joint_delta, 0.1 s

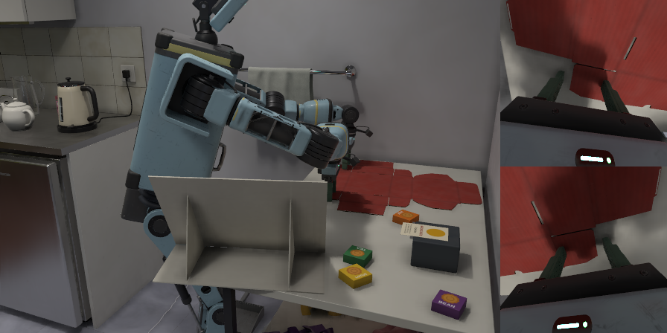R joints 81 14 -88 83 65 -80 97, 469 -23 14, 3 4 -100, -45 -89 -5, 69. L joints 75 13 -34 36 38 -89 -19, 624 275 14, -3 -5 -100, -45 -89 6, 70. Torso joints 476. Base. Camera -4 -1497 641, 12 94 -32, 99 -14 -3

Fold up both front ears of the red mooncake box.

R495499498495495508498500 L506494500479500511492501 T499 B500500500
